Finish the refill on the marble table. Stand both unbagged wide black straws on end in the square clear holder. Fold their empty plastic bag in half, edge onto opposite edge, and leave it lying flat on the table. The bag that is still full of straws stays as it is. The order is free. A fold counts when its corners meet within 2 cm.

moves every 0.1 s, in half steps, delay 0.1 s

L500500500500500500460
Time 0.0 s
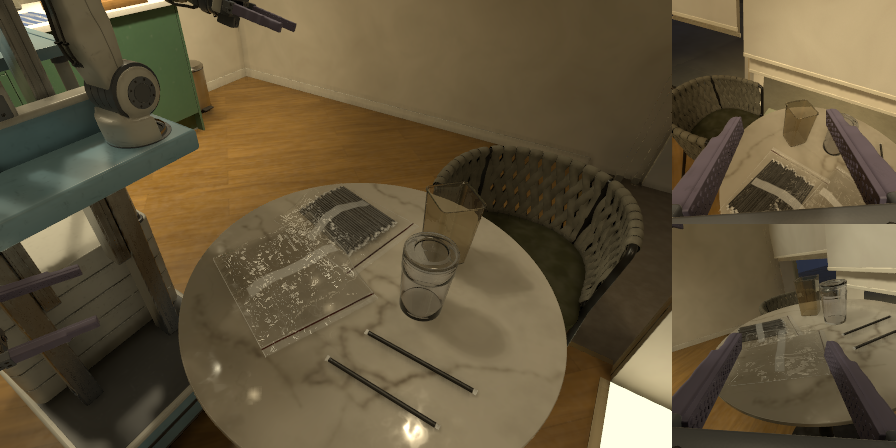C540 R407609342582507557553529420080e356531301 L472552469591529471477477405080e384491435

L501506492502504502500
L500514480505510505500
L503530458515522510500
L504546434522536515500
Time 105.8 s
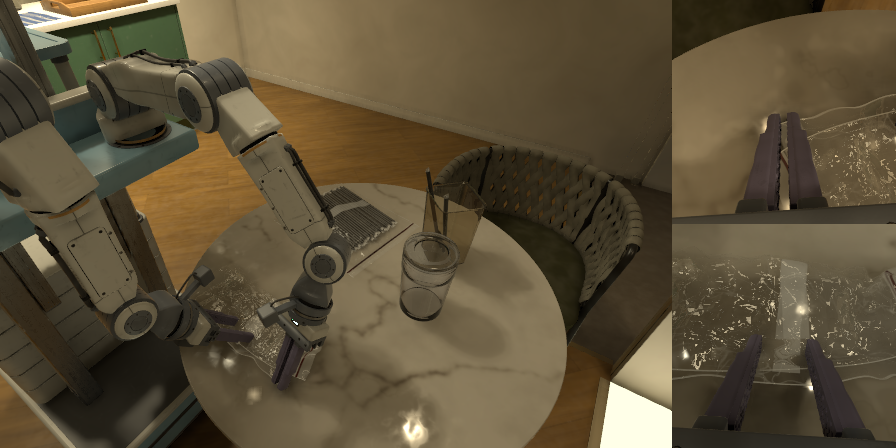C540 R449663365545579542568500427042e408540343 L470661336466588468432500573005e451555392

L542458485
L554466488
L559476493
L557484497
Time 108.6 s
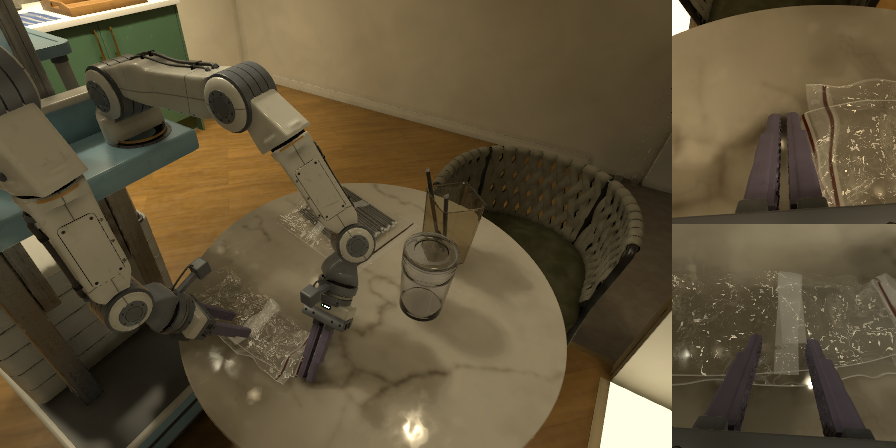C540 R449658365545579542568500427042e406536343 L482662339468579447415500553006e459560401

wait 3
R501490492502502498538
R504482482502504496500
R512474467505506495500
R521474456507506495500
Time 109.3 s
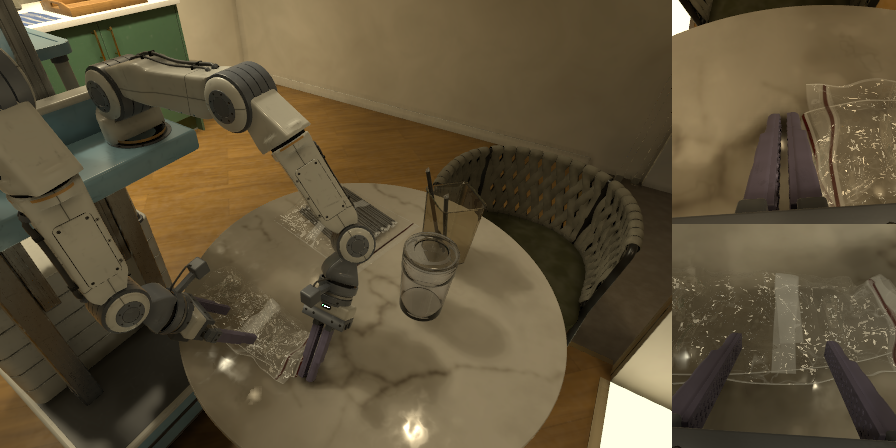C540 R449656363547578542567500426080e405535342 L482662339468579447415500553006e459560401

R533480448507506495500
R543488445507506495500
R549494443507506493500
R551498444507506495500
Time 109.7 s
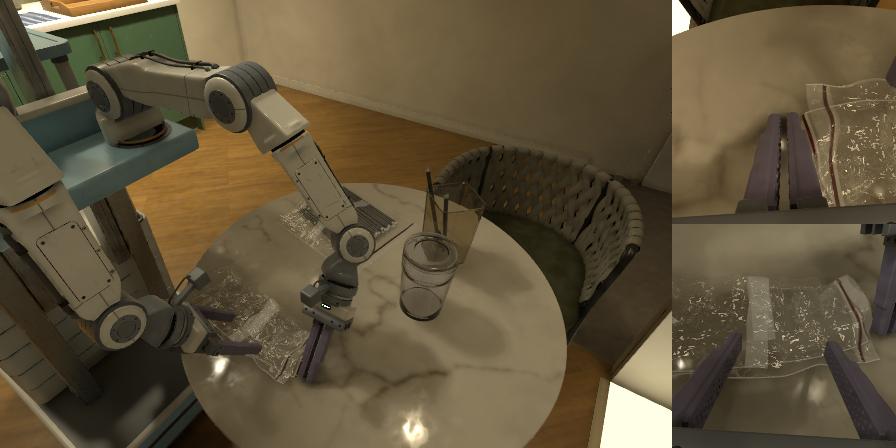C540 R455654355550575543565501424080e403536337 L482662339468579447415500553006e459560401

R548506449507504495500
R543510459
R531516474
R522516483
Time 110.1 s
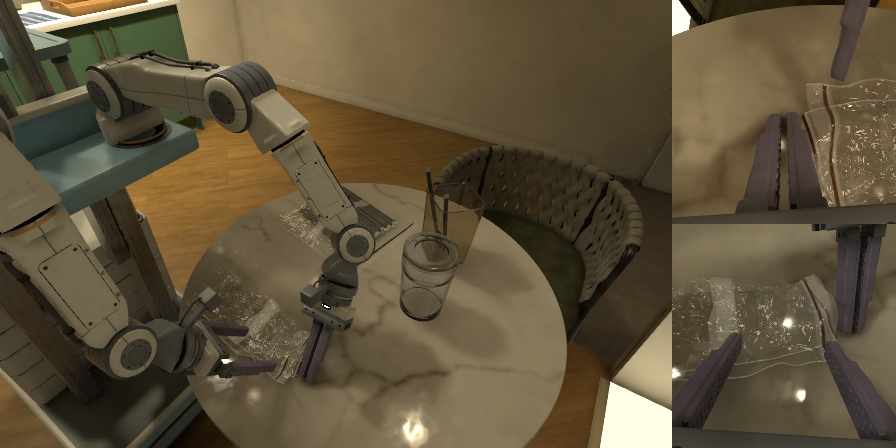C540 R462655348553572545564502423080e404541333 L482662339468579447415500553006e459560401

R513512492
hold
hold
R500502500
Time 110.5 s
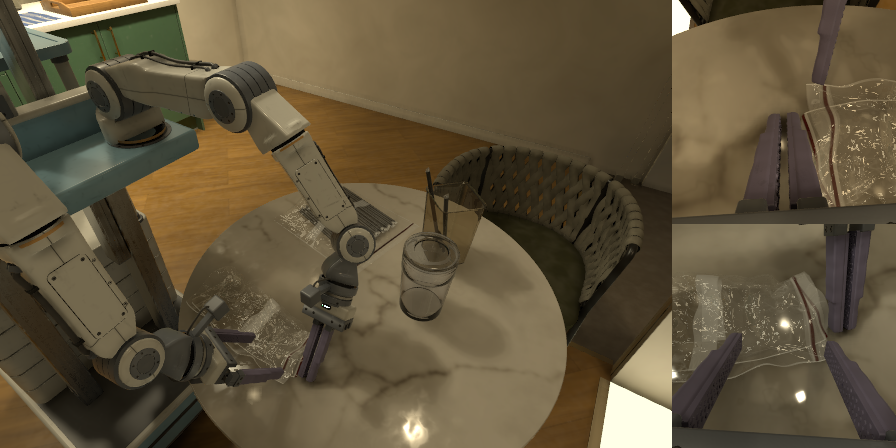C540 R464656347553572545563501423080e404543332 L482662339468579447415500553006e459560401

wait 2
R502506502
R502514502
R504522502500498500500
R504528502
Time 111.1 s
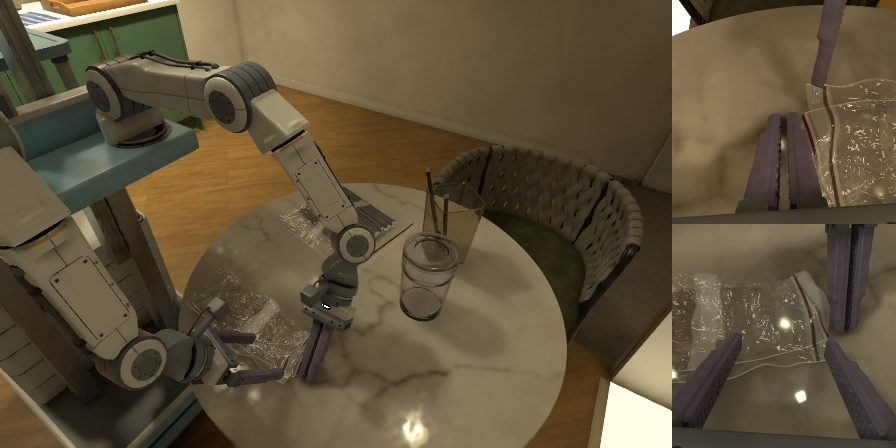C540 R464658347553572545564501423080e405544332 L482662339468579447415500553006e459560401

R504528502
R502524502
R502518502
R500514500
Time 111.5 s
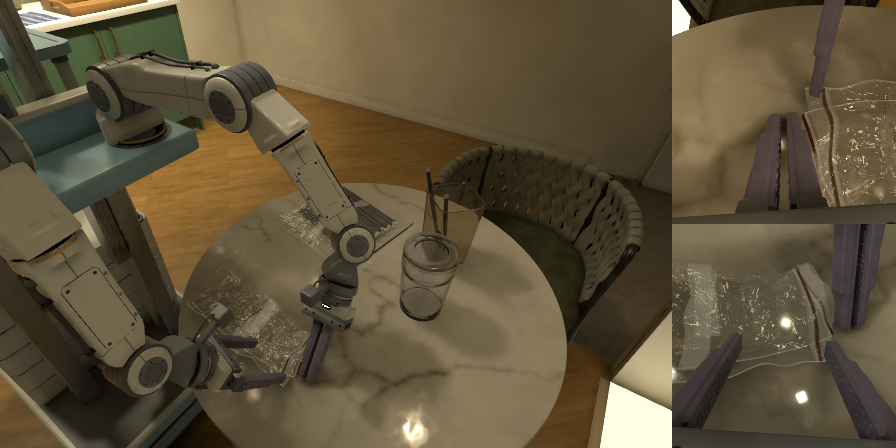C540 R464662347552572545564501423080e406548332 L482662339468579447415500553006e459560401

hold
hold
R500504500500500500500
hold
hold
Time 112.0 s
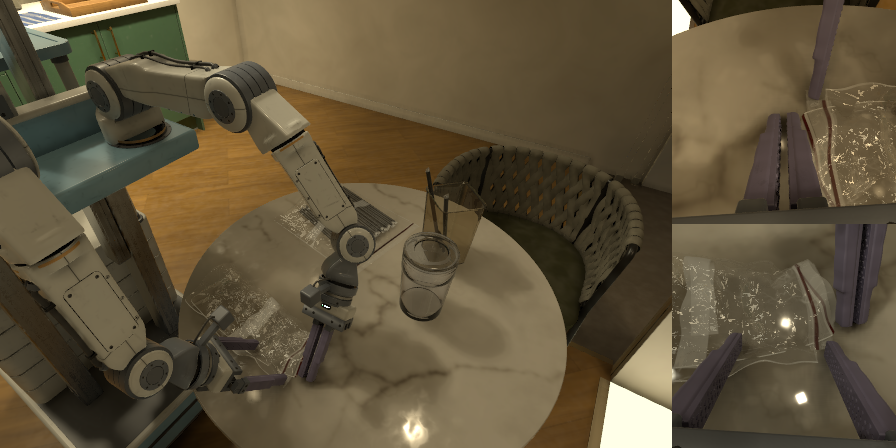C540 R464662347553572545564501423080e406549332 L482662339468579447415500553005e459560401

L496502498500504500500
L495502493500506500500
R500506500 L489502489500512502500
L486504484500516502500
L484504482500520502500
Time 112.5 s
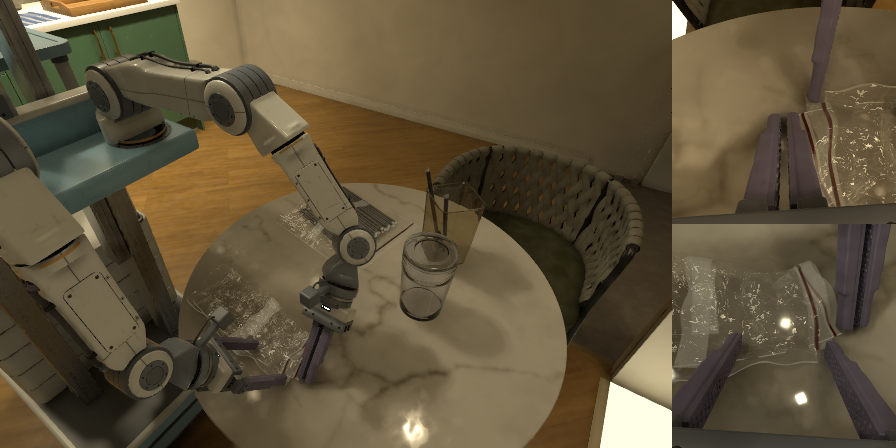C540 R465662347553572545564501423080e406549332 L481662338465578449418500557005e459562400

L484504482498522502500
L482504482498524502500
R498506502 L482504482498524502500
L480504481498526502500
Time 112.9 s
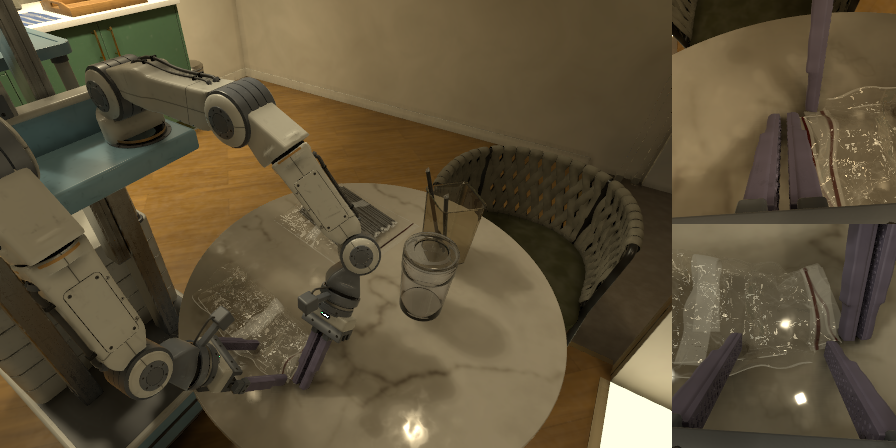C540 R465662347553572545564501423080e406549332 L479662335458577452425500566006e458567398

L480504481498524502500
L482504484500522502500
L485504488500518502500
hold
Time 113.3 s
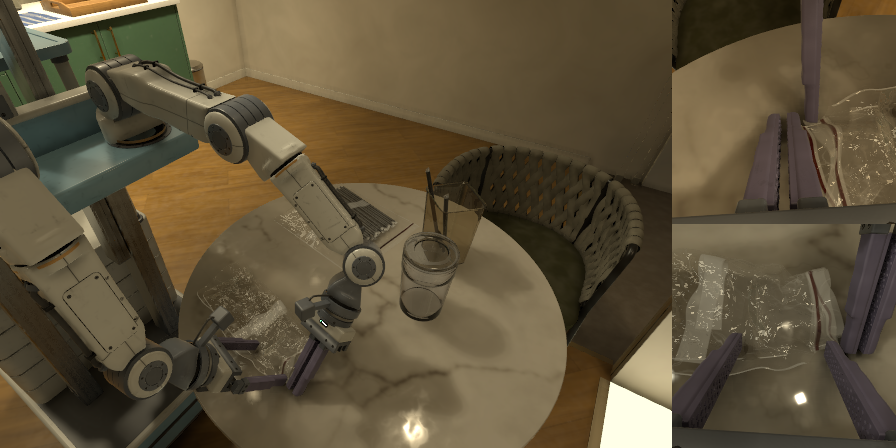C540 R465662347553572545564501423080e406549332 L476662333452577457433500574006e457574397

hold
hold
hold
hold
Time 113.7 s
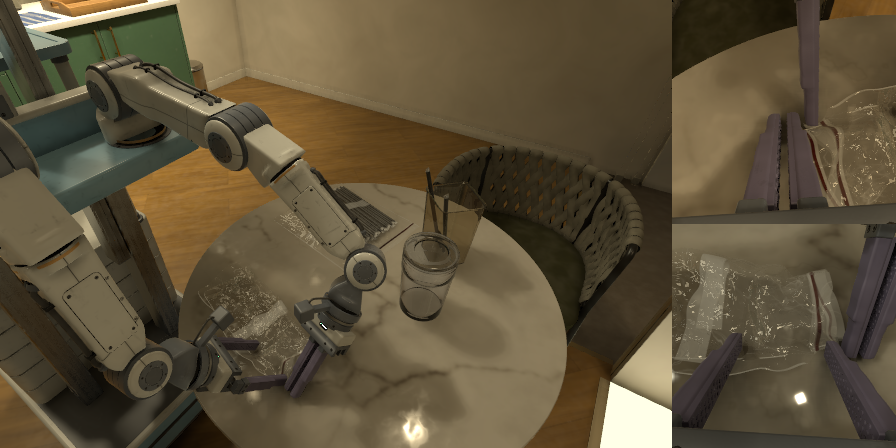C540 R465662347553572545564501423080e406549332 L476662333451577458435500576006e457575396

hold
R498502502496498498500
R498500502495498495500
R498498502493498495500
R500500502494498497500
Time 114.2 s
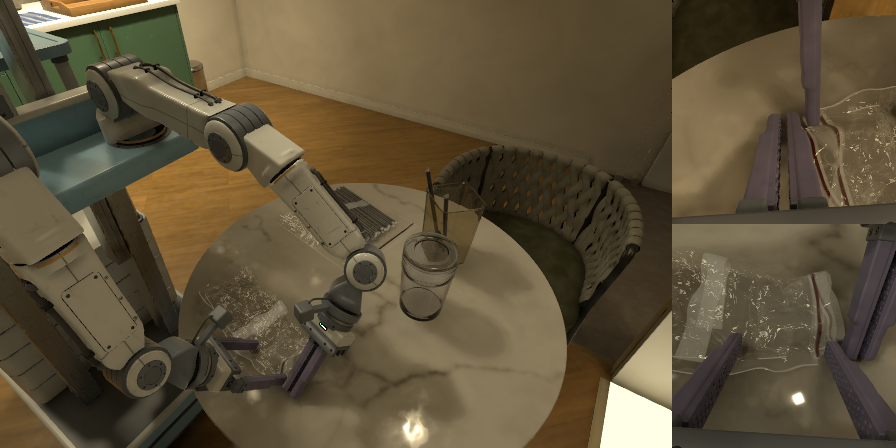C540 R464662347554572544564498423080e406548332 L476662333451576458435500576006e457575396

R503500506496488500500
R505502509498478500500
R505502507500478500500
hold
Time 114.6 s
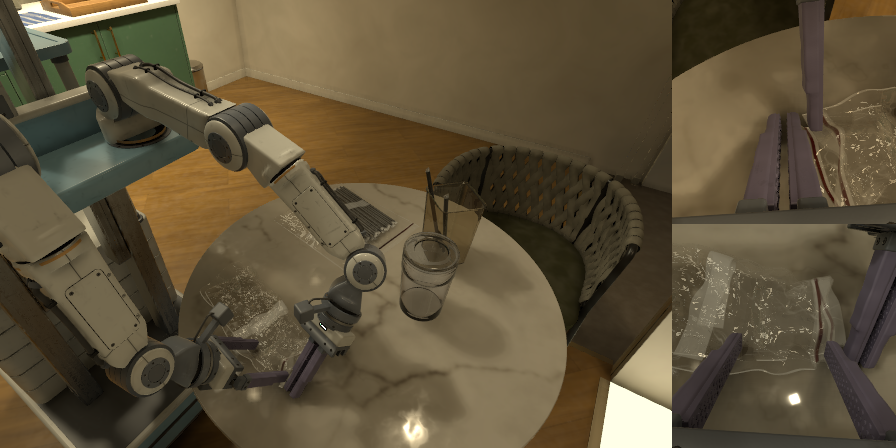C540 R465662348551572547570497429080e407549332 L476662333451576458435500576006e457575396

R500504502502492502500
R500508502505496507500
hold
L498504498
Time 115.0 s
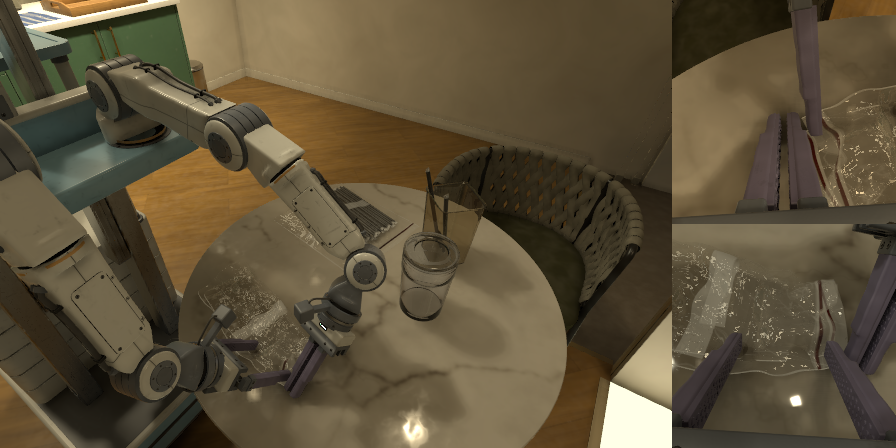C540 R465662348548572550572499431080e407550331 L476662333451576458435500576006e457575396

hold
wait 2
L498498498
L500492498
L508480497500498498500
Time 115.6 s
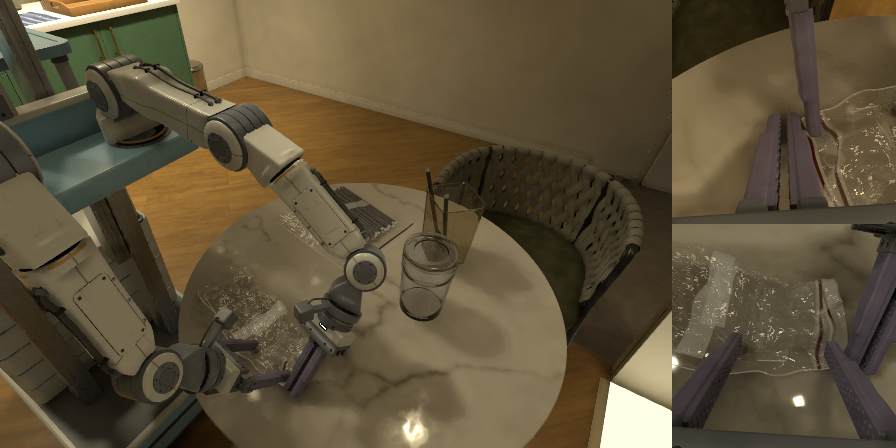C540 R465662348548572550572500431080e407550331 L475662332451577459435500576005e457575396

L518468498
L532460500502494496500
L540456501504492497500
L546454506507492493500
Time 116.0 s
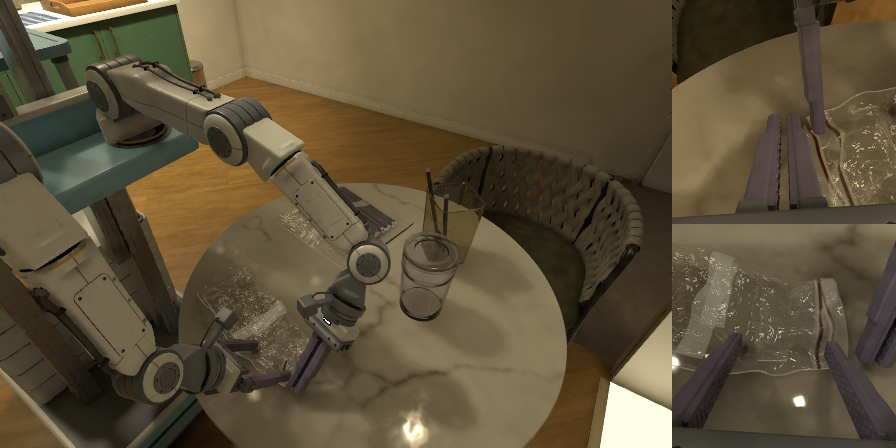C540 R465662348548572551572500431080e407550331 L479657332453578458433500575005e457572397

L545456511509494491500
L541462515509496489500
L532470516509498491500
L521480511
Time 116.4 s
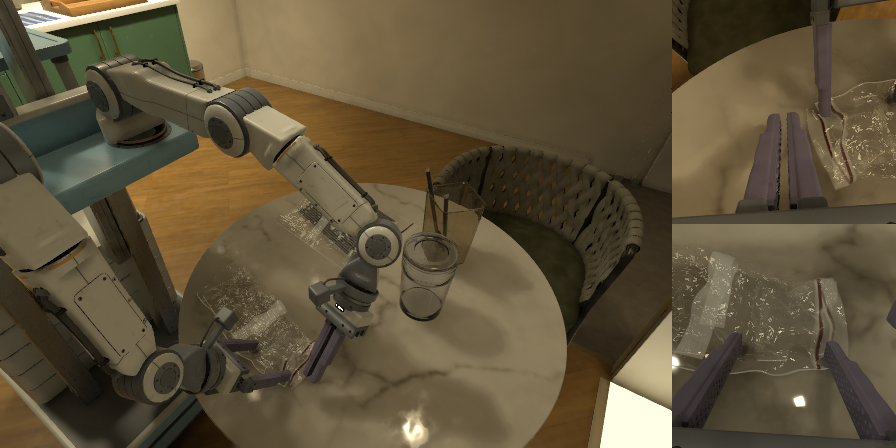C540 R465662348548572551572500431080e407550331 L485651334458582461431500573005e458569398

hold
hold
hold
hold
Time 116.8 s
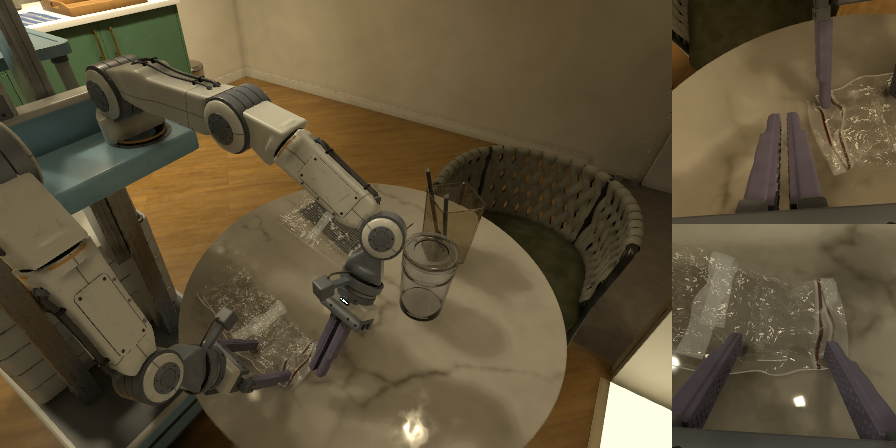C540 R465662348548572551573500431080e407550331 L487649335459583462431500573005e458568398

R498502502
R498498502
R496488500
R493480495
R491474493
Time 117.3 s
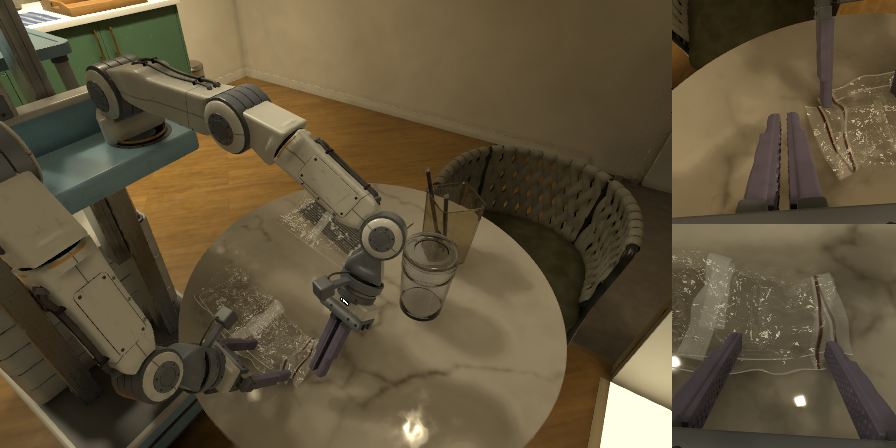C540 R465661348547572551573501431080e406549331 L487649335459583462431500573005e458568398

R491474491500502500500
hold
R496490498
R498496500
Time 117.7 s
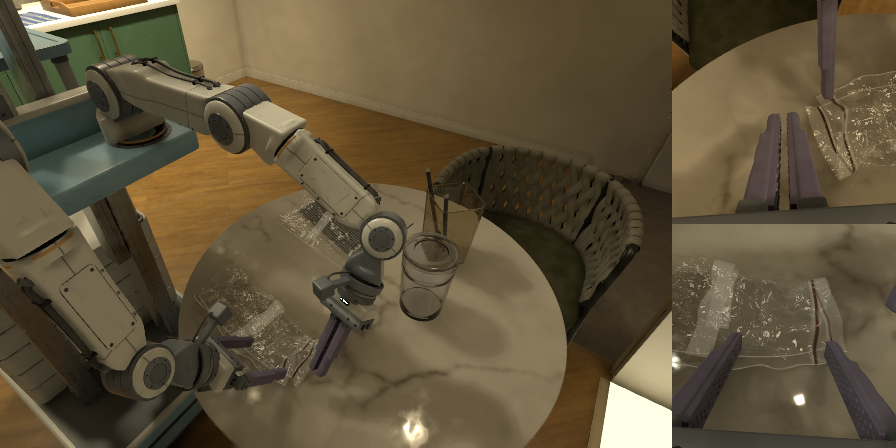C540 R464658347548572550572501431080e405546331 L487649335459583462431500573005e458568398

hold
hold
hold
R499494494498500500460
R500488486498500500460
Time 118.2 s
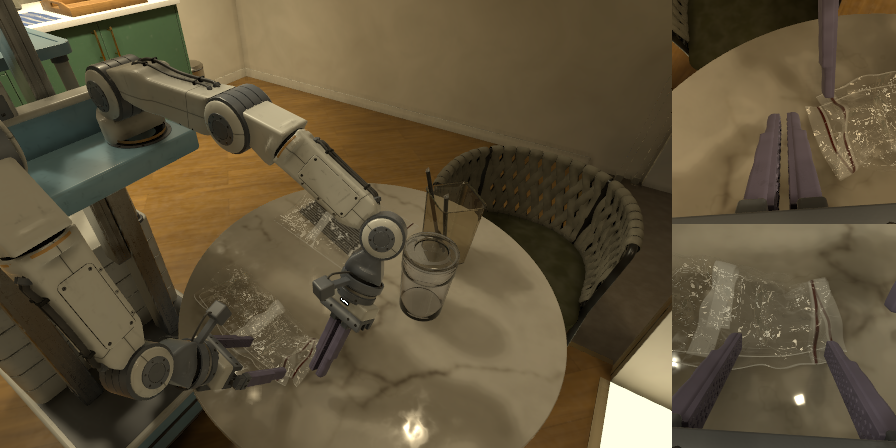C540 R464658347548572550572500431053e405546331 L487649335459583462431500573005e458568398

R501480476498502502460
R504478466498504502468
R511480461498504502500
R517486456498506502500
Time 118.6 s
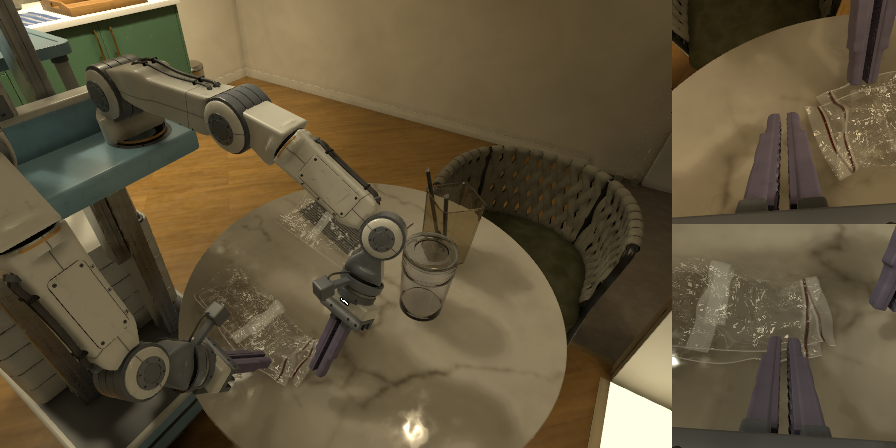C540 R464655343548573548571500430006e403544330 L487649335459583462431500573005e458568398

R524492454
R528498455498506502500
R525500461
R522500468498504502500
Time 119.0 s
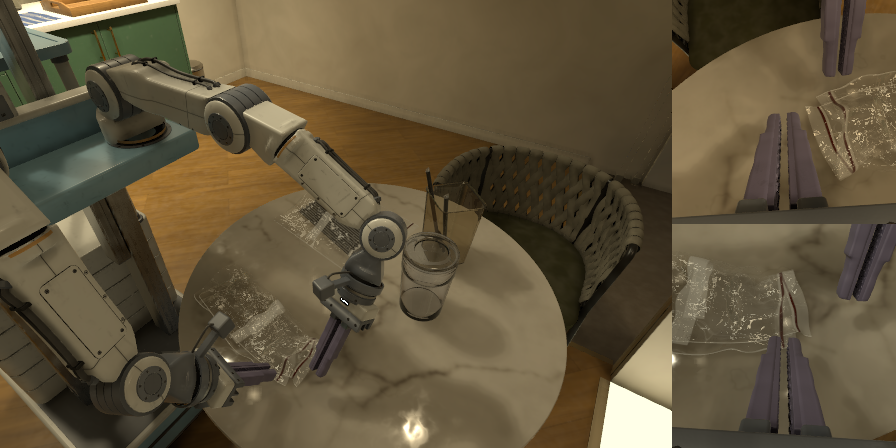C540 R468654336549574546569500428006e403545328 L487649335459583462431500573005e458568398

hold
hold
R502500496
hold
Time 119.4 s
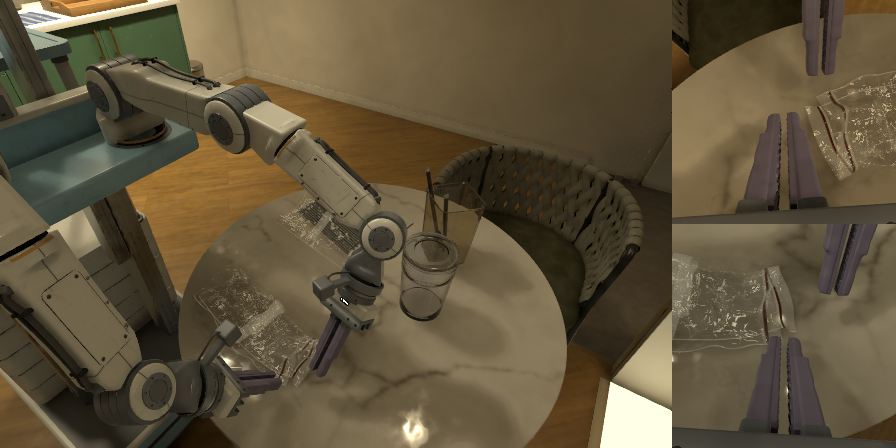C540 R470654333549575546568500427006e403546327 L487649335459583462431500573005e458568398

hold
R497502508500494500500 L492506501498500502500
R492506519502488498500 L484514500496500503500
R486510535502478498500 L470522500493500507500
R480516546504472497500 L462530499491500509500
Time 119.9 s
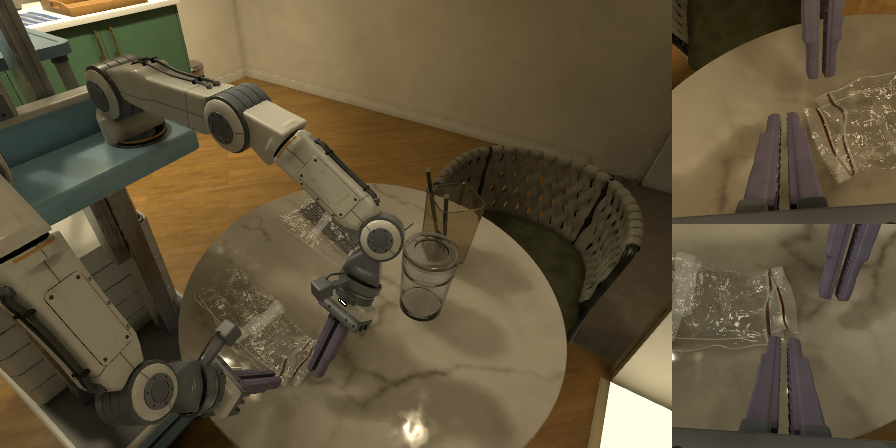C540 R469655336547574548572500430006e403547327 L485651335458581460431500573005e458567398

R482520548504468497500 L462536499491500509500
R485524544504470497500 L470540500491500509500
R490528531502476498500 L480540500
R495530522 L488540503
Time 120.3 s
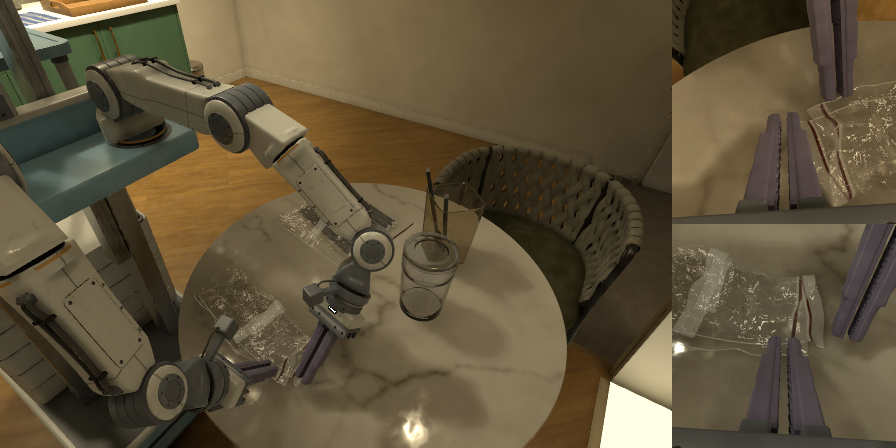C540 R466658342540572557582500443006e405552328 L480657335454577457431500573005e458569398

R499528510500492500500 L494534501498500502500
R500524504 L498528502
R500518500 L500522500
R500514500 L500514500
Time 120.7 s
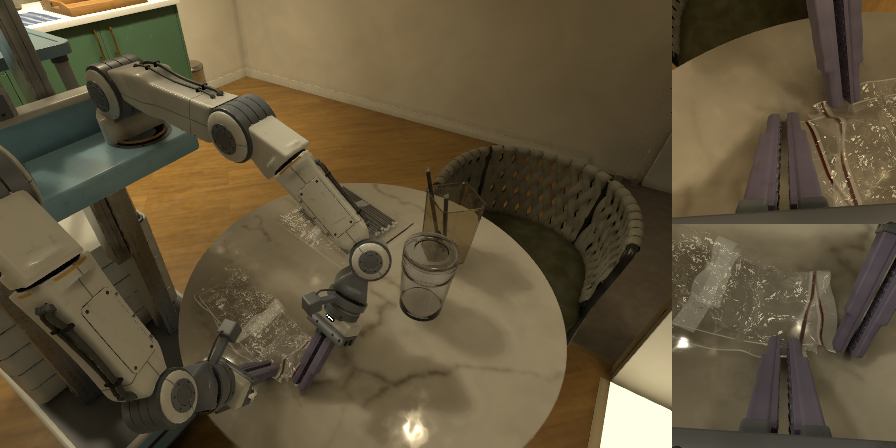C540 R466662344538572558584500446006e406555328 L479662335453577456431500573005e458573398

hold
L500504500
R502504498
R506504499
R510504497
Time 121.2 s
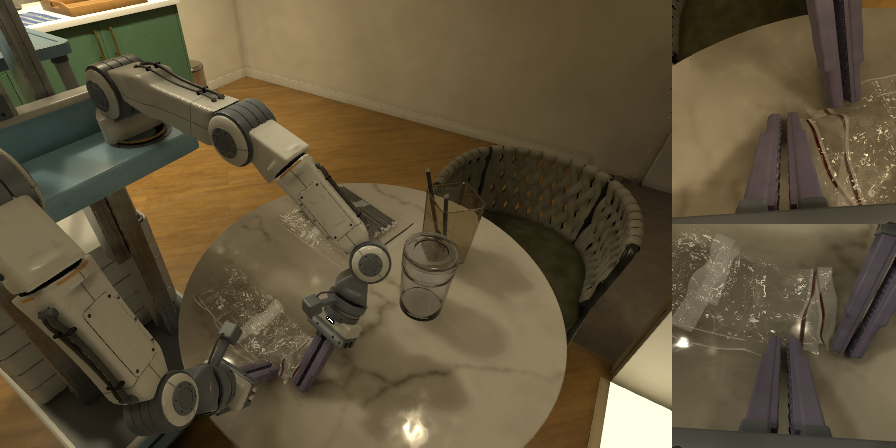C540 R466662343538572558584500446006e406556328 L479662335453577456431500573006e458574398

R515504496
R517504494
R517504492
R515504494
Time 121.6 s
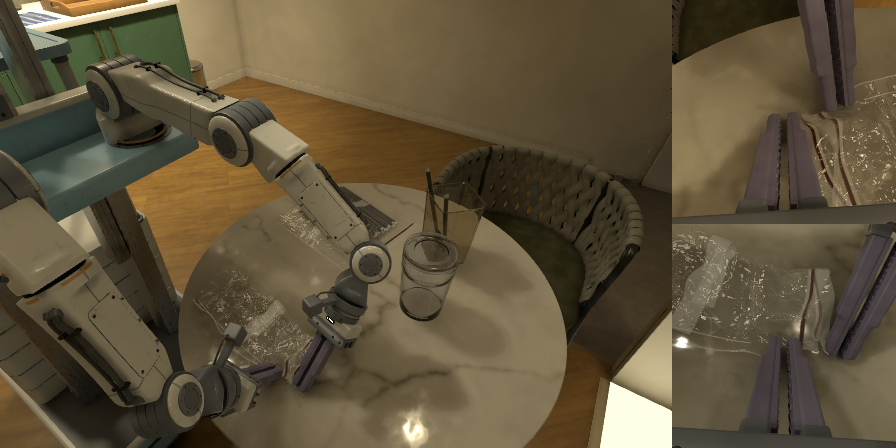C540 R469662343538572558584500446006e407558328 L479662335453576456431500573005e458574398

R513504495
R510504497
hold
hold
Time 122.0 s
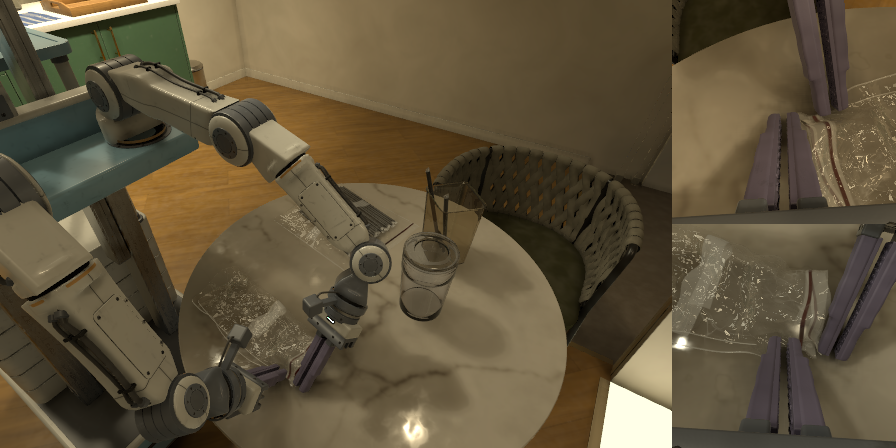C540 R470662342538572558584500446006e407559328 L479662335453577456431500573005e458574398

R502504498
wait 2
L500496500
L500488498
L502476498
L504464497
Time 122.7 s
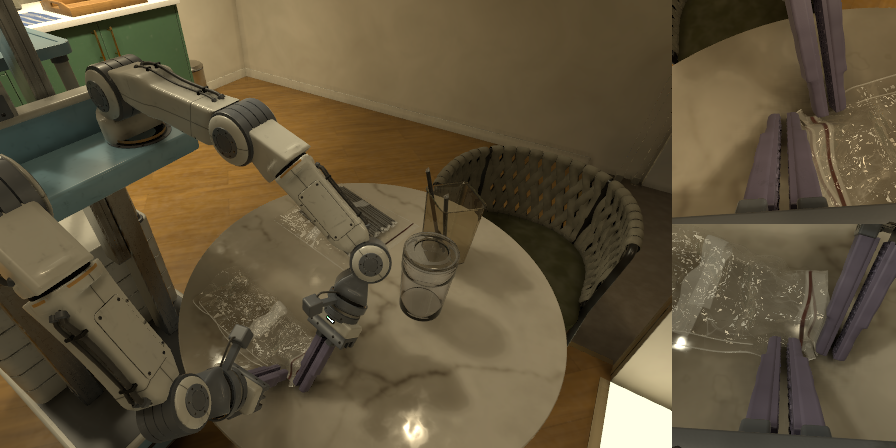C540 R470662342538572558584500446006e407559328 L479662335453577456431500573005e458573398

L508452501
L509446505
L508444515
L507450527502500500500
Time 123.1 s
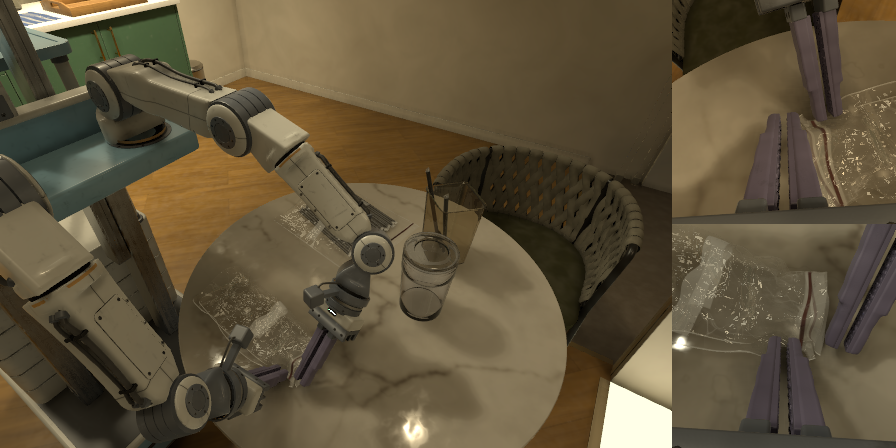C540 R470662342538572558584500446006e407559328 L480655335453577456431500573005e458567399

L503462545502500498500
L501474557504500497500
L499484558
L500490548
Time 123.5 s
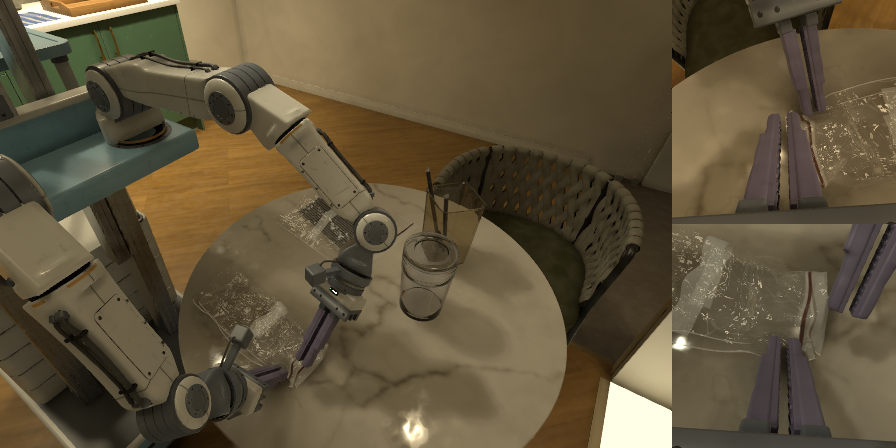C540 R470662342538572558584500446006e407559328 L481649342454578457431500573005e459557402

L500494532502500498500
L500498518
hold
hold
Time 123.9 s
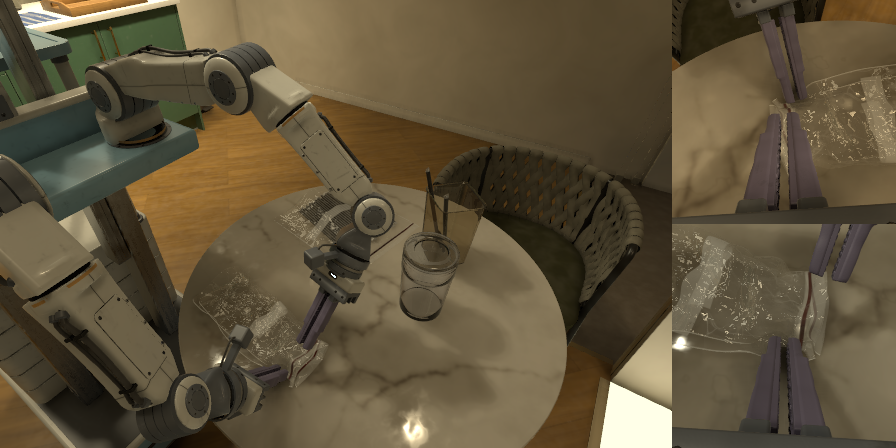C540 R470662342538572558584500446006e407559328 L481648347455579457431500573005e459554404

hold
hold
L498504498500494500514
L496510498500486500500
L494518497500472500500
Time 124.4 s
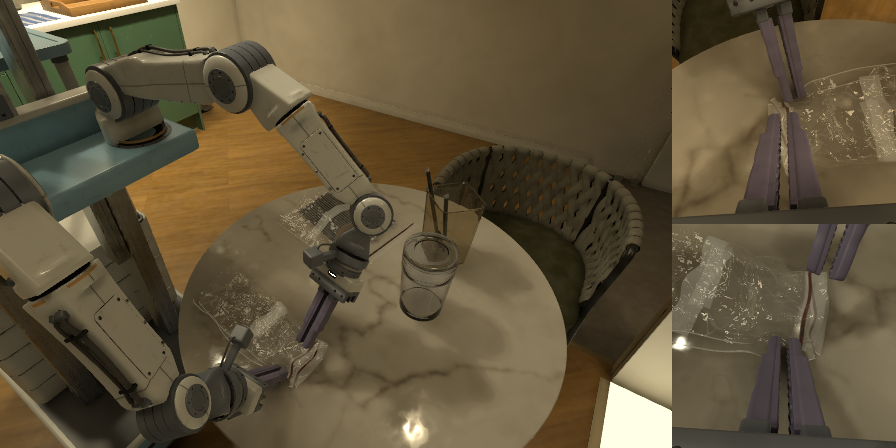C540 R470662342538572558584500446006e407559328 L481648347456579457430500572020e459553404

L494526499500462500500
L494532501500460500500
L496534503500464500500
L499534506
